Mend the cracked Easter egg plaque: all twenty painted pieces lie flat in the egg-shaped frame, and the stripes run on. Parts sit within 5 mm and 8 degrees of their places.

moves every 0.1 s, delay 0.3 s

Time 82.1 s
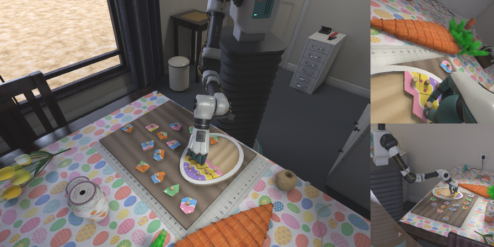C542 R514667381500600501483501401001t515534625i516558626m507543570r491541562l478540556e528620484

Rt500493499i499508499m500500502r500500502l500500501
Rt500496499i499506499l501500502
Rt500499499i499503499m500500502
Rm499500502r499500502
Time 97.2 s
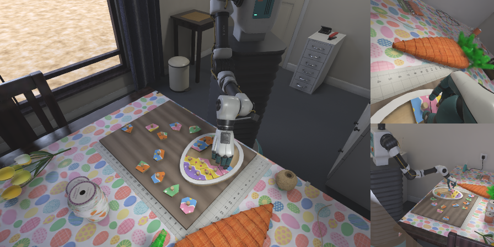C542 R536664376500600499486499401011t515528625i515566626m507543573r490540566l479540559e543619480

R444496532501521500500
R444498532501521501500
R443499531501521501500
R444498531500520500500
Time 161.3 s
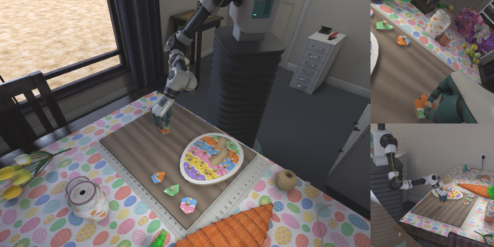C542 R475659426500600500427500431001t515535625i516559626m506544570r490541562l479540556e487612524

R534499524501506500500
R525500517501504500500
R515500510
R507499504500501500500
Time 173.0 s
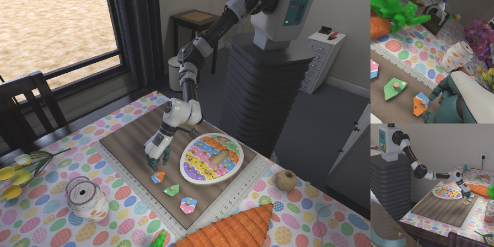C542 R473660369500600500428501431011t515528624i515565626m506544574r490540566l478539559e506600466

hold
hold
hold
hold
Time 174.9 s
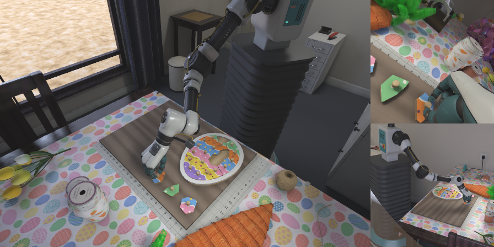C542 R471669367500600500429500430004t515533624i516559626m506544574r490540566l479539559e513605461

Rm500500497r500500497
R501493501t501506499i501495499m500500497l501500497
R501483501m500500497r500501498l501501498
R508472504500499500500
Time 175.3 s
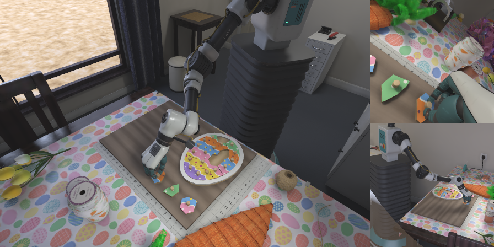C542 R471669367500600500429500430003t515533625i516558625m506544574r490540566l478539559e513605461

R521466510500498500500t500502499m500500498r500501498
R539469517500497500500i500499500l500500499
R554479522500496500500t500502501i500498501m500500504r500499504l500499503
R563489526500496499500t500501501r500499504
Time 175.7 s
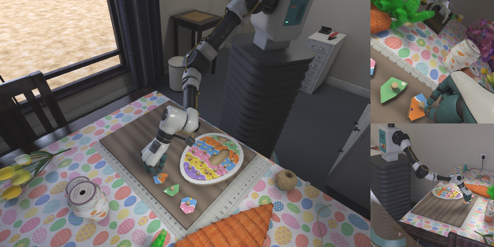C542 R472664367500600500429500429000t516539624i517553625m506544570r490541563l479540556e510603463

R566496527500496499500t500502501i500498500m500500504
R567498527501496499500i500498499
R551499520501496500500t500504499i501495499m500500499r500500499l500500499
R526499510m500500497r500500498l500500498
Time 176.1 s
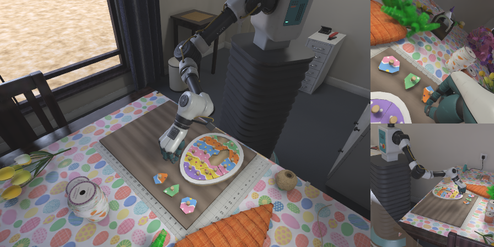C542 R490656375499600499433499426000t515539624i517553626m506544573r490540565l479539558e502599475

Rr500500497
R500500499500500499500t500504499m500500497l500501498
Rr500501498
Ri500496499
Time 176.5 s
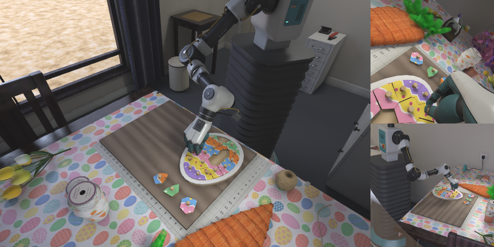C542 R510655383499600500436499423000t515540625i517552626m506544573r490540565l478539558e507606481

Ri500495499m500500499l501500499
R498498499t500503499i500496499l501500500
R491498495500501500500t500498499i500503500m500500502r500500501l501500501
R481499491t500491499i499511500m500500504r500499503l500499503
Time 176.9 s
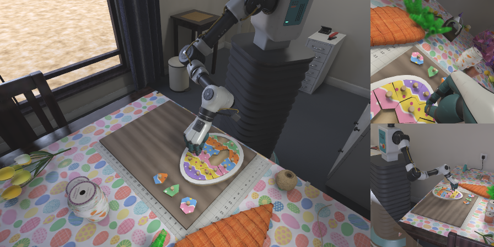C542 R510656382500600500436500423000t515540625i517551626m506544570r490541562l478540556e507606481

R472499486500502500500t500489500i498517501m500500505
R463499483500503500500i499511500r500500502
R456498479500504500500i499505500r500500502l500500501
R452498477500504501500
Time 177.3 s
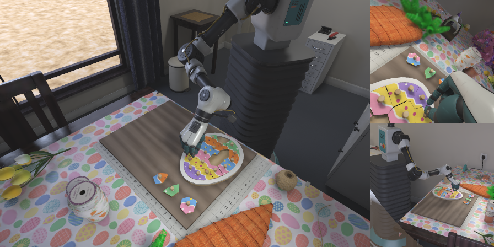C542 R505656380500600500435500424000t515535624i516557625m506544572r490540564l479539558e505604480

R453501478500504501500
R458506481499503501500
R467513485499503500500
R478517490
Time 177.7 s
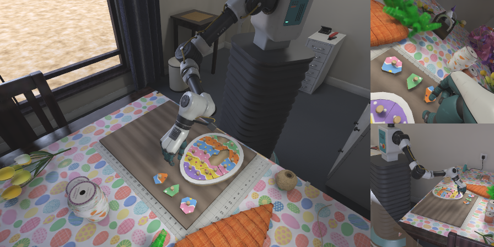C542 R486656372500600501432501427011t515528625i515565626m506544575r490540566l478539559e503600472

R489517494
R496512498
R500505500
hold
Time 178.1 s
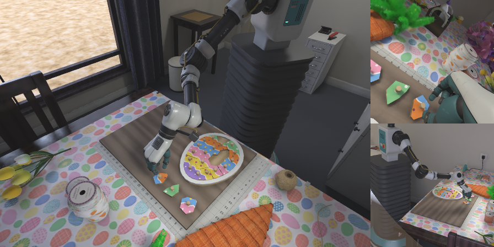C542 R474662366501600500429501429011t515528625i515565626m506544575r490540566l478539559e508602464

hold
R501503500
R501507500t500502500i500498500
R502510500t500505499i500495499m500500498r500500498l500500499
R501508501t500506500i501494500m500499500r499500500l501500500
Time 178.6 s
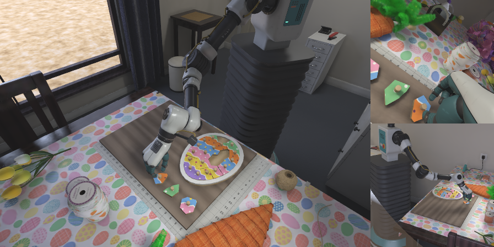C542 R473664366500600500429500429011t515528625i515565626m506544575r490540566l478539559e511603462

R501506501t500505500i501495500
R501503501t500504500i501496500m500500501r500500501l500500501
Rt500504500i501494500
Rt500503499i500496499m500500499r500500499
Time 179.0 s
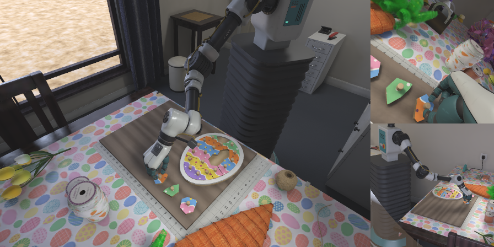C542 R473668366500600500429500429005t515532624i515561625m507544574r490540565l479539559e513605460

Rm500500497r500500498l501500498
Rr500500497
Rm500500497r500500497l501500497
R501493501m500500498
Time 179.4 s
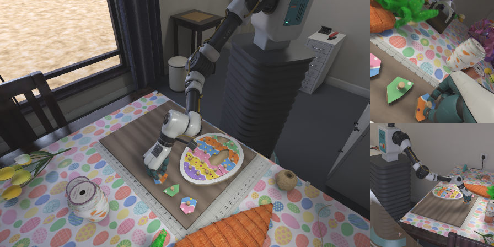C542 R473669366500600500429500429002t515534625i516558626m507543574r490540566l478539560e514606460

R501483501
R508473504500499500500t501504499m500500498r500501499l500501499
R520467509500497500500
R537470517500495500500
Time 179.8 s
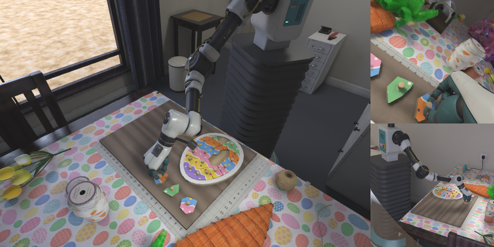C542 R473668366500600500429500429002t515534624i516558626m507544571r490540563l479539557e514605460

R552478523500492500500
R562489528501491500500
R564495528501490500500
R565498528500490499500
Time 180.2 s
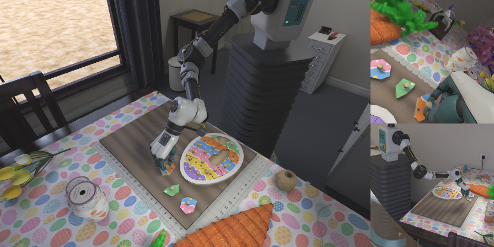C542 R483657370500600499433499426002t515534624i516558626m507544569r490541562l479540556e506601468

R565499528500490499500
R565500528501491499500
R562501526501491499500
R557504524500491500500
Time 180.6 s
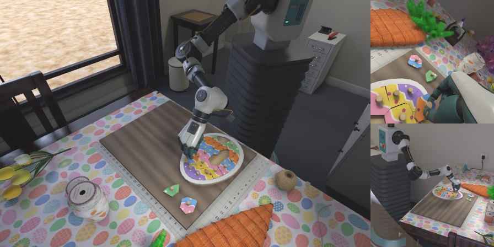C542 R508655381500600499443499418002t515534624i516558626m507544569r490541562l479540556e503602479

R547511520500493500500
R533516513500495500500
R519519507
R507515503
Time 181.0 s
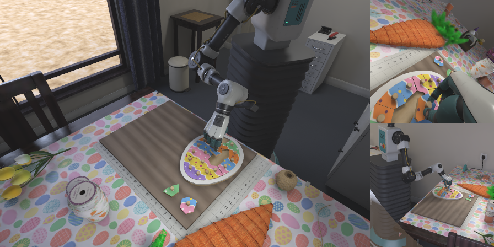C542 R531657391499600500454499411002t515534624i516558626m507544569r490541562l479540556e518616489

hold
R501501500
hold
hold
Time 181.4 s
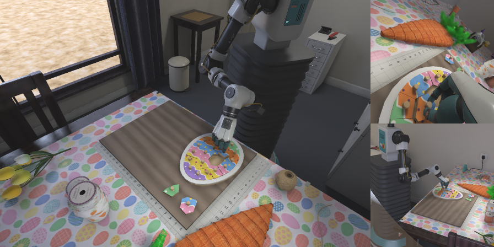C542 R538663393500600500456500410002t515534624i516558626m507544569r490541562l479540556e531623494

R501499499500499499500
R500500499500498499500
R499500499500498499500
hold
R501499499
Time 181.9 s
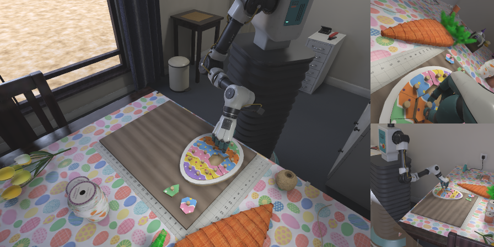C542 R538664393500600500457500410002t515534624i516558626m507544569r490541562l479540556e531623494

R501499500
R501499500
Rt500503499
hold
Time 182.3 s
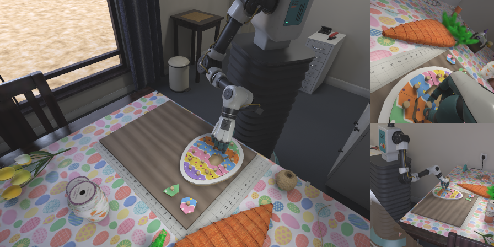C542 R538664393501600500458500409002t515534624i516558626m507544569r490541562l479540556e529622494

hold
hold
R501500500500499500500
R501502500
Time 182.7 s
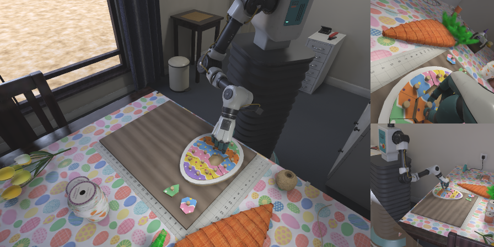C542 R538664393501600500458500409002t515534624i516558626m507544569r490541562l479540556e529622494

R501504500
R502505500
R502504500t500502500i500498500
R502503501t500500501i500499500
Rt500498500i500502500
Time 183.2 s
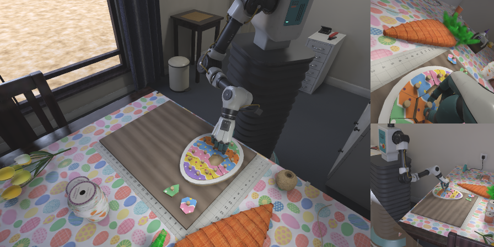C542 R538665393501600500459500409002t515534624i516558626m507544569r490541562l479540556e529622494

R501501500t500496499i499504499
R501500500t500494499i499508499m500500501r500500501l500500501
Rt500496500i499506500m500500502r500500502l500500502
Rl500499503
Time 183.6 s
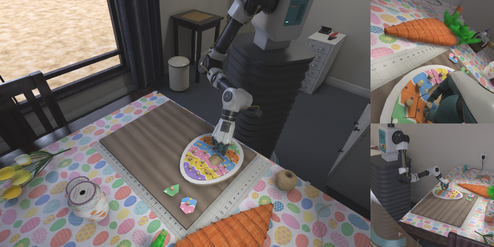C542 R538667393501600500459500409003t515533625i516559626m507544569r490541562l479540556e530623495

R501497500m500500502r500500502
R501490500m500500502r500500502
R499481497m499500502
R492477487500499500500m499500502
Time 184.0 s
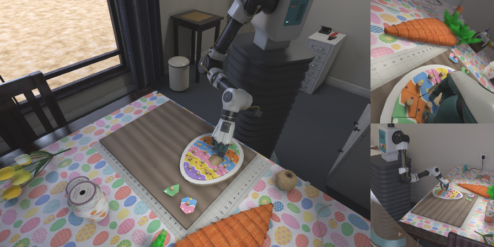C542 R538667393501600500459500409012t515528624i515566625m507544571r490541564l478540558e530623495

R483477474500498500500m500500502l500500501
R474484461500497501500
R468490452500496501500
R465495448500496501500
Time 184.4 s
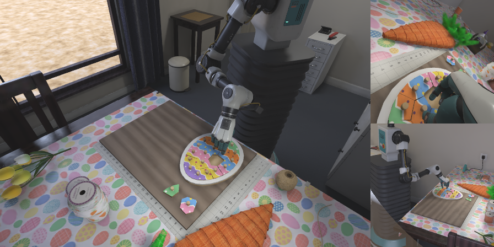C542 R537662391501600499460500409012t515528624i515566626m506543573r490541565l478539559e527621492

R465497448500496500500
R465498447500496500500
R465498448499496501500
R466499450499496501500
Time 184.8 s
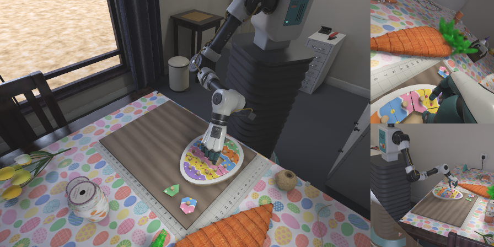C542 R524658374501600500464500407012t515528624i515566626m507543574r490541566l478539560e518615477

R468501453499496501500
R473505460499496501500
R479511469499497501500
R487514481
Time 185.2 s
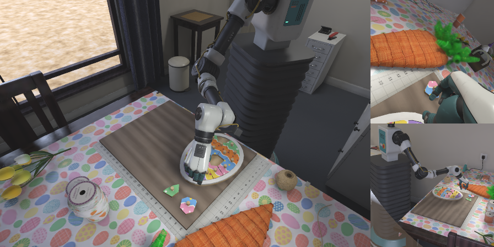C542 R510658353501600500469501405012t515528624i515566626m507543574r490541566l478539560e522610457

R495513490500499501500
R500508498
R501502501
hold
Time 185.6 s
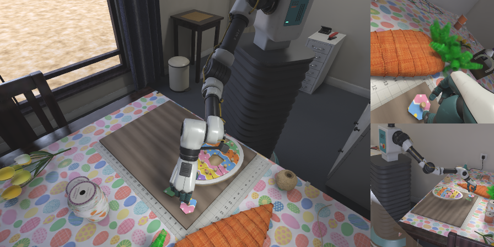C542 R500662340501600500473500404012t515528624i515566626m507543574r490541566l478539560e530603440

hold
hold
hold
hold
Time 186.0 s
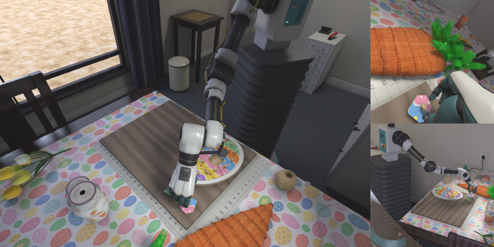C542 R499664339500600500474500404012t515528624i515566626m507543574r490541566l478539560e532602437

hold
R500497502
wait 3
R501502501
R501507501t500501500i500498500
R502509501t501504499i501495499m500500499r500500499l501500499
